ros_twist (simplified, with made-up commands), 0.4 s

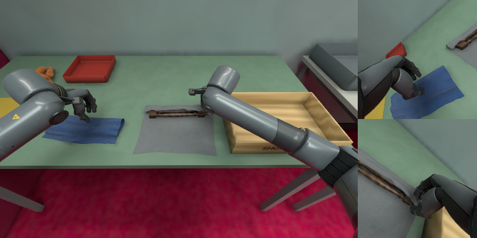R 613 -109 55, -6 0 -100, 100 0 -6, 28, tips 17 25 123, 26 70 125, 6 69 125, -15 69 121. L 534 321 104, 0 -1 -100, -100 -1 0, 28, tips 17 -24 124, 26 -69 125, 6 -69 125, -15 -69 121. Base. Head 0 49. Camera 128 0 537, 66 0 -75, 0 -100 0

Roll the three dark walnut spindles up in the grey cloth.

right_twist: {linear: {x: 0.022, y: 0.104, z: 0.001}, angular: {x: 0.00, y: -0.02, z: 0.02}}
right_gripper: {position: 0.028}
right_thumb: {thumb_x: 0.000, thumb_y: 0.000, thumb_z: 0.000}
right_index: {index_x: 0.000, index_y: 0.000, index_z: 0.000}
right_middle: {middle_x: 0.000, middle_y: 0.000, middle_z: 0.000}
right_ring: {ring_x: 0.000, ring_y: 0.000, ring_z: 0.000}
left_twist: {linear: {x: 0.000, y: 0.000, z: 0.000}, angular: {x: 0.00, y: 0.00, z: 0.00}}
left_gripper: {position: 0.029}
left_thumb: {thumb_x: 0.000, thumb_y: 0.000, thumb_z: 0.000}
left_index: {index_x: 0.000, index_y: 0.000, index_z: 0.000}
left_middle: {middle_x: 0.000, middle_y: 0.000, middle_z: 0.000}
left_ring: {ring_x: 0.000, ring_y: 0.000, ring_z: 0.000}
cmd_vel: {linear: {x: 0.000, y: 0.000}, angular: {z: 0.000}}
head: {pan: 0.00, tilt: 0.00}
